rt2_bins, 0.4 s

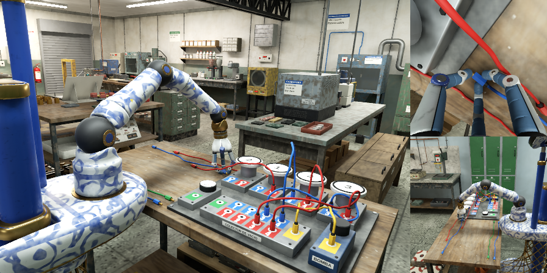R 622 -61 876, 3 -15 -99, -16 98 -15, 20, tips 0 -22 147, 14 8 147, -14 8 147. Base. Camera -369 -773 1363, 74 62 -26, 65 -76 3

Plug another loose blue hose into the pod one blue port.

0 127 130 130 50 116 130 249 128 128 128 128 128 128 128 128 128 128 128 128
